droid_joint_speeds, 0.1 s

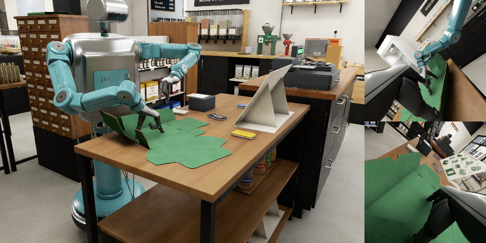R joints 60 13 -42 74 -113 81 133, 550 -38 12, 1 0 -100, 9 100 0, 75, tips 15 -15 121, 15 106 124, 6 44 74. L joints 99 75 -110 137 53 -12 22, 411 133 113, 25 -40 -88, -45 76 -47, 56, tips 15 2 124, 15 -94 127, 6 -44 75. Torso joints 245. Base. Camera 1520 -668 425, -73 61 -30, 64 77 0

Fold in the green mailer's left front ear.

[0.00, 0.00, 0.00, 0.01, 0.00, 0.00, 0.00, 0.38, 0.000, 0.000, 0.000, -0.005, 0.013, -0.001, 0.000, 0.000, 0.000, -0.77, -0.21, 0.31, -0.42, -0.68, 0.26, 0.28, 0.42, 0.000, -0.036, 0.014, 0.005, -0.012, 0.005, -0.001, 0.001, -0.010, 0.000, 0.000, 0.000, 0.00]
